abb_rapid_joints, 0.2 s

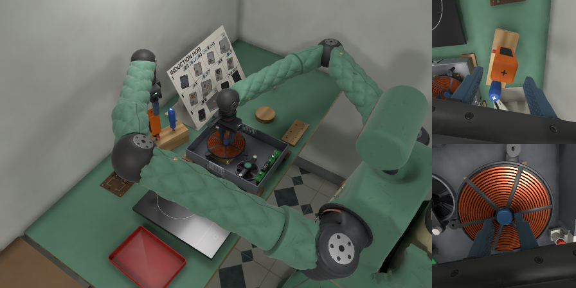R joints 88 40 -92 116 -94 88 -20, 673 -86 83, 0 0 -100, 99 11 0, 34. L joints 117 25 -118 82 -63 79 126, 897 99 252, 0 0 -100, 98 -21 0, 64. Torso joints 588. Base. Camera 1 787 1289, 42 -51 -75, -76 -64 0
T_ROB_R: MoveAbsJ [87.6,39.9,-91.6,116.3,-93.7,87.9,-19.7], vmax, fine, tool0;
T_ROB_R: g_MoveTo 33.6;
T_ROB_L: MoveAbsJ [117.0,25.1,-118.4,81.7,-63.5,78.5,125.6], vmax, fine, tool0;
T_ROB_L: g_MoveTo 64.1;
Set_torso [588.5];
Set_base [0.0,0.0,0.0];

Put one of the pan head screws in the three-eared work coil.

T_ROB_R: MoveAbsJ [90.5,42.8,-90.5,119.1,-90.2,89.6,-20.0], vmax, fine, tool0;
T_ROB_R: g_MoveTo 36.6;
T_ROB_L: MoveAbsJ [117.3,25.1,-118.3,81.6,-63.3,78.9,125.5], vmax, fine, tool0;
Set_torso [582.4];
